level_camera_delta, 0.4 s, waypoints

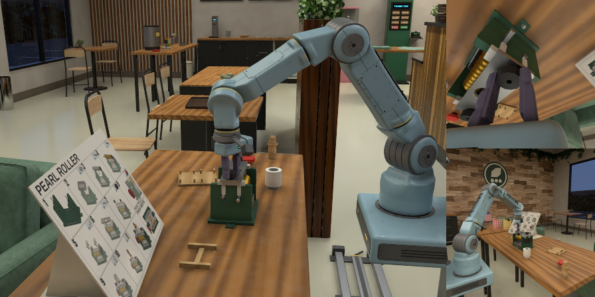R 10 404 1180, 1 100 1, -72 1 -70, 27. Base. Camera 547, 0 27 96, 100 0 0

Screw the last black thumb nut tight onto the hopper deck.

R495502514501606501473 B500500500
